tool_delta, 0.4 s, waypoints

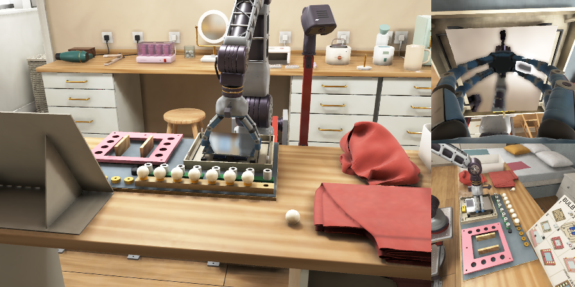R 38 456 1150, -3 100 4, -99 -3 17, 126, tips 18 -79 143, 18 79 143, -18 79 143, -18 -79 144. Base. Camera 1314, -1 37 93, 100 2 0

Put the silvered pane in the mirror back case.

R501499511500499500500t500518506i500474507m500472508r500530508 B500500500
